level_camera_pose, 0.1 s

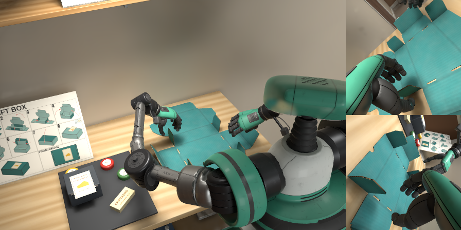R 246 941 1083, -20 86 46, -94 -4 -33, 47, tips 15 16 125, 21 79 126, 4 79 126, -12 80 122, -28 74 109. L -50 944 1109, 0 100 8, -90 4 -44, 48, tips 15 -16 124, 21 -81 126, 4 -78 125, -13 -79 122, -28 -78 110. Base. Camera 1912, -2 61 79, 100 4 0
R562735521480586546406496467047t500500500i500500500m500500500r500500500l500500500 L487736527500600508410504456048t500500500i500500500m500500500r500500500l500500500 B500500500

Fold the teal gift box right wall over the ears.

R561736513477579557407500463030t500509500i500492500m500491500r500492500l500496500 L489737534499600505408501460030t500491500i500512500m500508500r500508500l500507500
